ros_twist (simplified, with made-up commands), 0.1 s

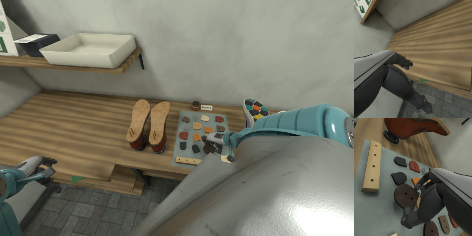R 208 -387 39, 0 0 -100, 100 5 0, 33, tips 15 14 111, 15 79 111, 6 45 64. L 482 184 187, 0 0 -100, -100 0 0, 96, tips 15 12 123, 21 -106 124, 4 -106 125. Base. Head -42 49. Camera 109 -52 628, 48 -44 -76, -67 -74 0

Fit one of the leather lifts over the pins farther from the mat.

right_twist: {linear: {x: 0.142, y: 0.118, z: 0.148}, angular: {x: 0.05, y: 0.06, z: 0.85}}
right_gripper: {position: 0.017}
right_thumb: {thumb_x: 0.000, thumb_y: 0.000, thumb_z: 0.000}
right_index: {index_x: 0.000, index_y: 0.000, index_z: 0.000}
right_middle: {middle_x: 0.000, middle_y: 0.000, middle_z: 0.000}
left_twist: {linear: {x: 0.000, y: 0.000, z: 0.000}, angular: {x: 0.00, y: 0.00, z: 0.00}}
left_gripper: {position: 0.096}
left_thumb: {thumb_x: 0.000, thumb_y: 0.000, thumb_z: 0.000}
left_index: {index_x: 0.000, index_y: 0.000, index_z: 0.000}
left_middle: {middle_x: 0.000, middle_y: 0.000, middle_z: 0.000}
cmd_vel: {linear: {x: 0.000, y: 0.000}, angular: {z: 0.00}}
head: {pan: 0.00, tilt: 0.00}
